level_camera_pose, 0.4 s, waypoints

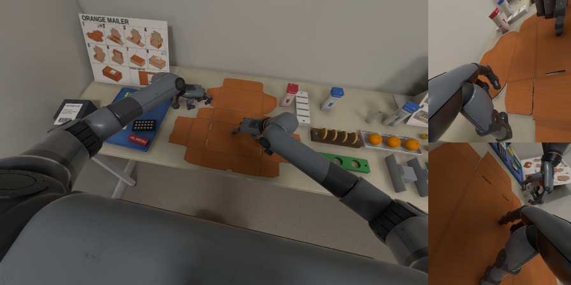R 142 656 412, 9 97 23, -88 -3 47, 71, tips 17 -13 122, 29 105 123, 6 44 75, -13 40 67. L -68 636 569, 9 99 12, -90 13 -41, 28, tips 17 -16 108, 27 -77 109, 6 -44 75, -13 -40 67. Base. Camera 673, 0 87 50, 100 0 0
R535664353509597523412497547071t500500500i500500500m500500500r500500500 L483659392509599512410513459028t500500500i500500500m500500500r500500500 B500500500

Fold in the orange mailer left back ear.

R535667353511597522412498548071t500501500i500498500m500500499 Lt499501500
